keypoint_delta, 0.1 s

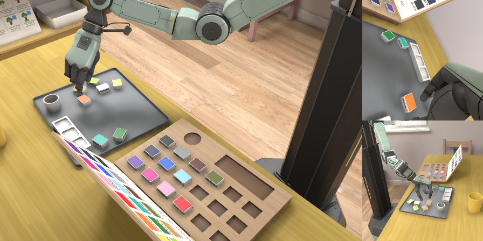R -311 671 894, -26 96 7, -27 0 -96, 21, tips 20 28 149, 20 85 150, 8 53 90, -13 48 80. Base. Camera 1607, 0 68 73, 100 0 0

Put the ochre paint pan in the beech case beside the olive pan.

R484508521492498505493498495t500500500i500500500m500500500r500500499
